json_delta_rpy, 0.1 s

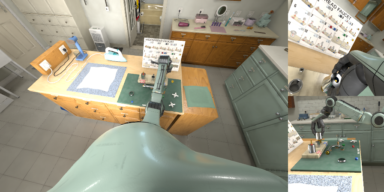R 731 -324 121, 0 0 -100, 72 -70 0, 41, tips 20 26 148, 31 85 150, 8 86 149, -14 51 68. Camera 100 -13 762, 55 -10 -83, -18 -98 0

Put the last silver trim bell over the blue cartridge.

{"arm": {"position": {"x": -0.4, "y": -0.1, "z": -6.4}, "grip": 0.23}}
